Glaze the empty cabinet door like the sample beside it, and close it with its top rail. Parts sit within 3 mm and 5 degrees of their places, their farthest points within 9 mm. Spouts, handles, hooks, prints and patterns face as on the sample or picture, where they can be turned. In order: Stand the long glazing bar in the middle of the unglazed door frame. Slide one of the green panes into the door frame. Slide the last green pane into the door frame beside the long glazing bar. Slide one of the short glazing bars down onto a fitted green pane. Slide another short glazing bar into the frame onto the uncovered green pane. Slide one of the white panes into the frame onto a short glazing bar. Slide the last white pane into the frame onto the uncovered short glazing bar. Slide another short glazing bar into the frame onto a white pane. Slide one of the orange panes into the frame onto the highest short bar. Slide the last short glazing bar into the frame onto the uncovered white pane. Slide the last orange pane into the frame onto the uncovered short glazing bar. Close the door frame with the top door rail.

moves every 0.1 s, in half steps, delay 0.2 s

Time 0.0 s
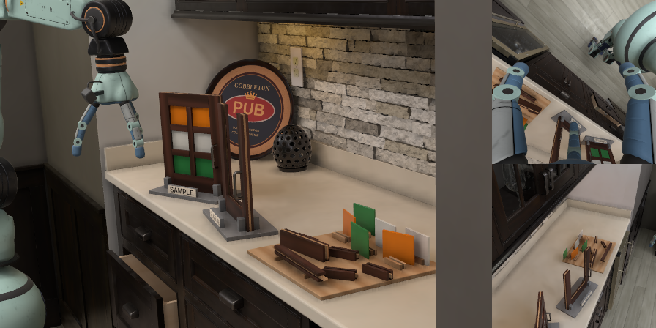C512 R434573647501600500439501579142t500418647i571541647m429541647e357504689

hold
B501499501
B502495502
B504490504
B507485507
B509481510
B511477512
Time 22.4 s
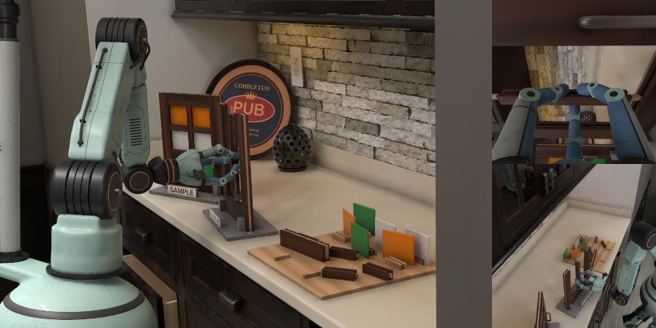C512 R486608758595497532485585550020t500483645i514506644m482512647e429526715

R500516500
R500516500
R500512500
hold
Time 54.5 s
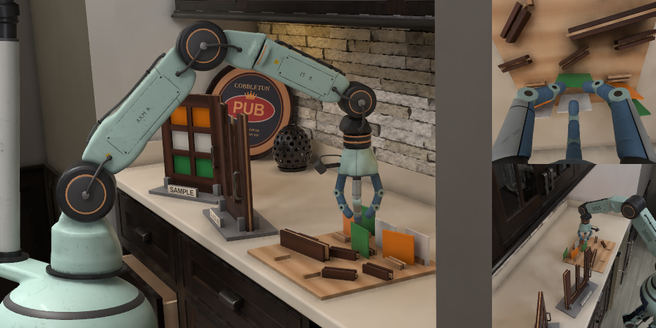C512 R556624680500600500519500598030t500477647i520512647m480511647e476529671

R500530500
R500528500
R500518500
hold
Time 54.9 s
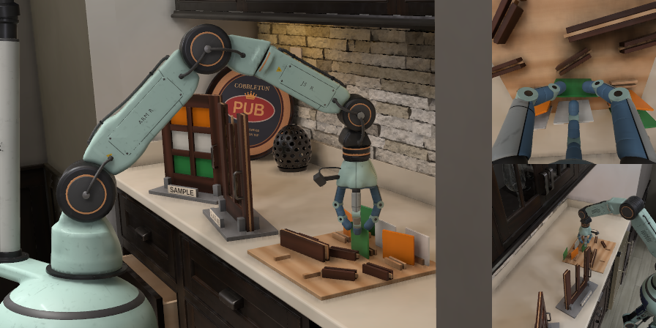C512 R556631681500600500518500598030t500477647i520512647m480511647e478530671

hold
Rt500506500i495497500m505498500
hold
Rt500506500i495497500m505498500
Rt500506500i495497500m505497500
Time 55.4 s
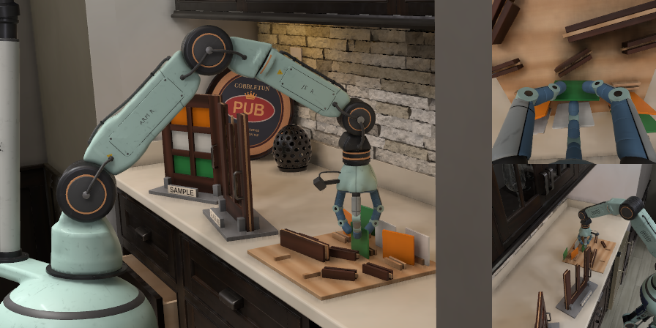C512 R556633681500600500518500598028t500478647i520511647m480511647e479531671

Rt500506500i495497500m505497500
Rt500506500i495497500m505497500
Rt500506500i495497500m505497500
Rt500506500i495497500m505497500
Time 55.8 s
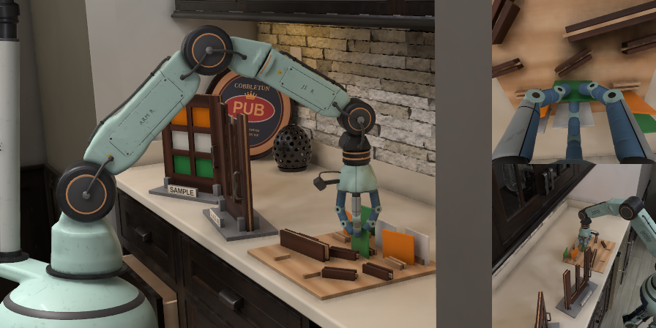C512 R556633681500600500518500598013t500487647i513508647m487508647e479531671

Rt500502499i494497499m501499499
Rt500500499i494497499
Rt500505497i495498497m506496496
Rt500507497m508495496
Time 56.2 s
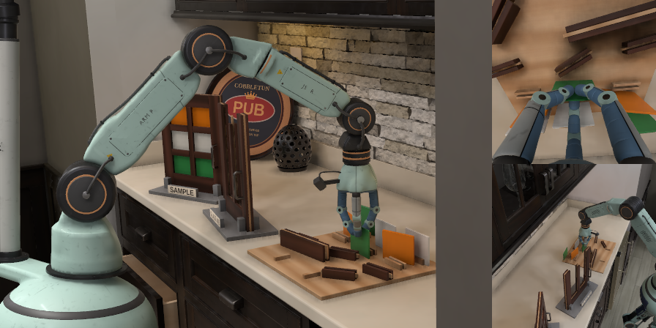C512 R556633681500600500518500598004t500491648i509505648m490506648e478531671

Rt500506498i496498497m508496497
hold
hold
hold
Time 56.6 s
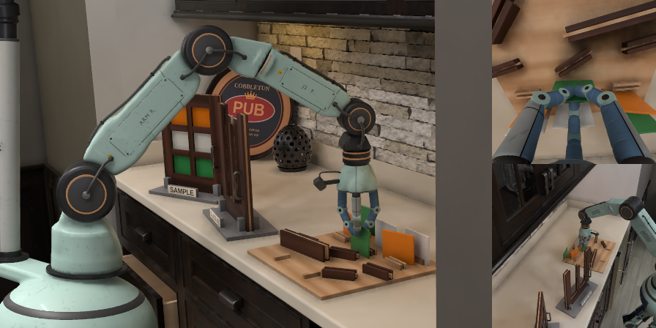C512 R556633681500600500518500598002t500493647i507504647m490506647e479531671

R500484500
R500470500
R500464500
R500468500
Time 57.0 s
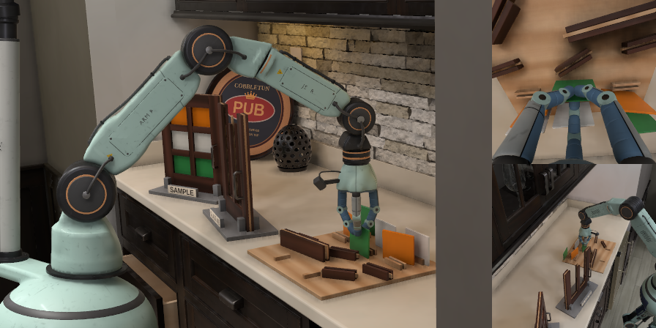C512 R556632681500600500518500598002t500493647i507504647m490506647e478531671

R500480500
hold
hold
R500500500
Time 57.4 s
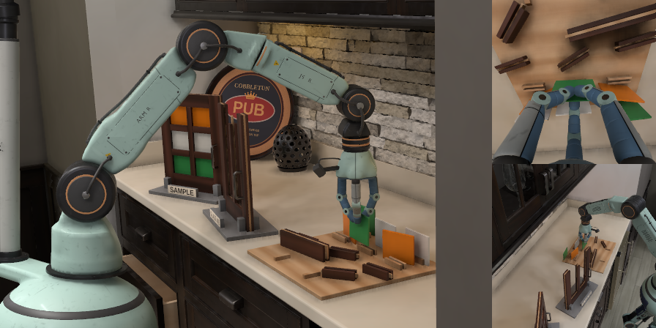C512 R556625681500600500518500598002t500493647i507504647m490506647e476529671

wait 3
R468476513500502500500i495499498m507495496
R436448526
R426430534500504500500
R429426539500504500500
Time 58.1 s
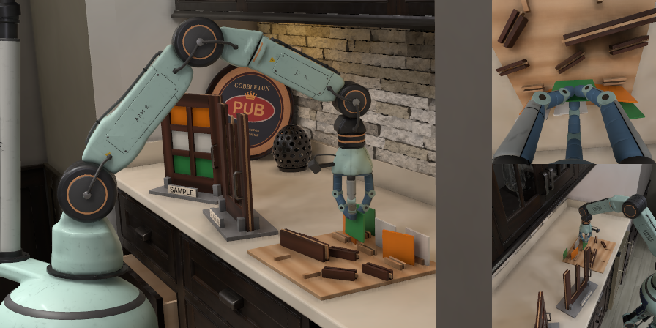C512 R551622682500600500519500598002t500493647i507504647m490506647e474527671

R437424543500504500500
R442422546
R445418551500504502500
R449418552
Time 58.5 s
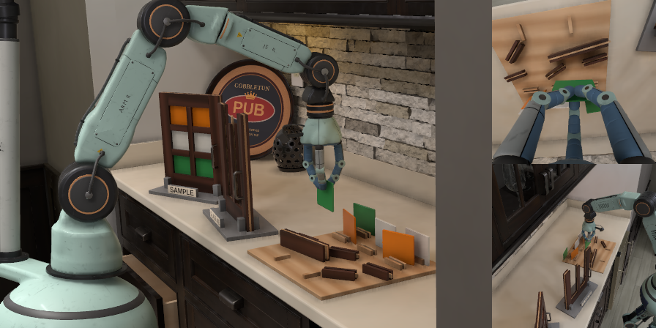C512 R536606691501600500522500598002t500493647i507504647m490506647e457516672

R452420555500504500500
R452420557
R451420560500504502500
R453422561
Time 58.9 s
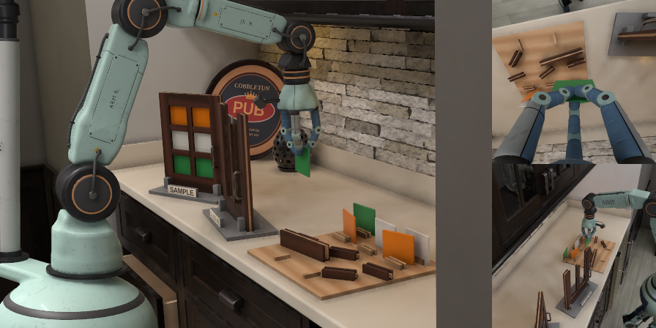C512 R525588703502600500525500597002t500493647i507504647m490506647e445511673

R454426563502504500500
R454428567
R451432571500504500500
R448438572
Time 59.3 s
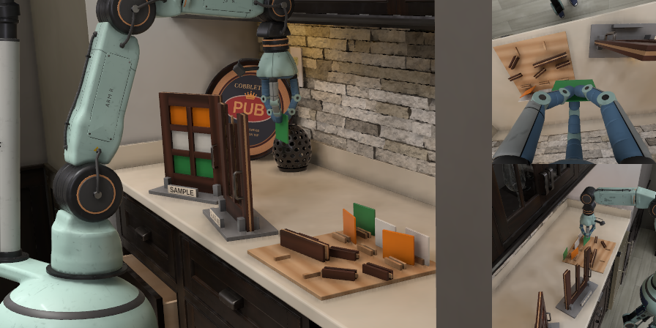C512 R515571716502600500527499596002t500493647i507504647m490506647e438508673

R445446576500502500500
R443454579502504500500
R441470579
R442488573500502502500
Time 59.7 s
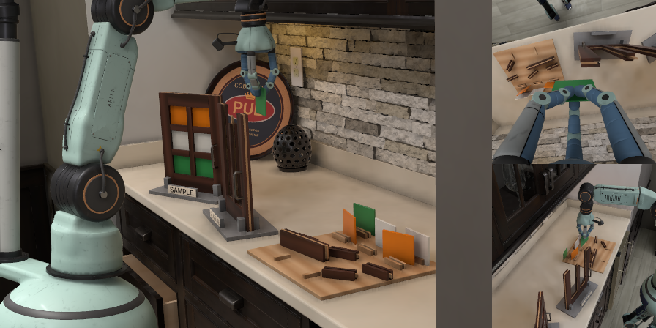C512 R503558732503600499529500596002t500493647i507504647m490506647e436508676

R449500562500502502500
R460508546502502500500
R478508524502502500500
R492502506
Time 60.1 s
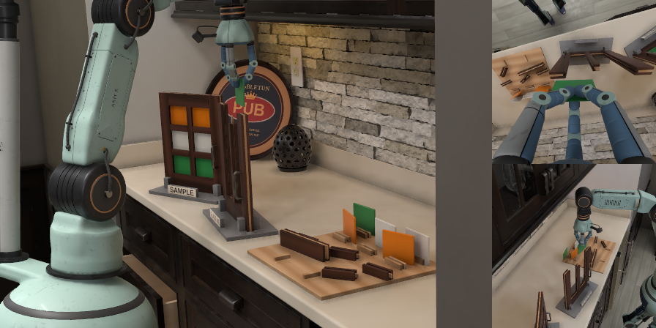C512 R491556747502600499531500595002t500493647i507504647m490506647e436510681

hold
hold
hold
hold
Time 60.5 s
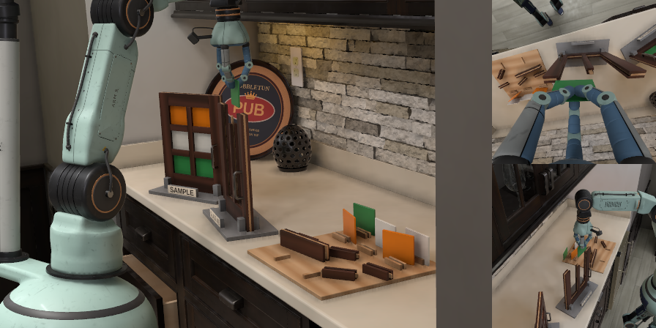C512 R489556749502600500532499595002t500493647i507504647m490506647e435510682

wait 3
R500508498500496500500
R500514498500492500500
R500510500502492500500
R500504500
